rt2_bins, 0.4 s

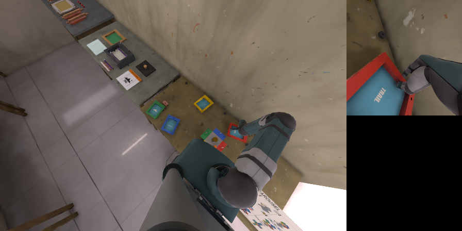R 601 -59 876, 10 -31 -95, 95 30 1, 4, tips 16 33 124, 17 60 125, 7 45 63. Base. Camera -18 210 1901, 27 24 -93, 66 -75 0

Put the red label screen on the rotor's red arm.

0 125 125 138 139 135 112 255 128 127 129 128 128 128 128 128 128 128 128 128
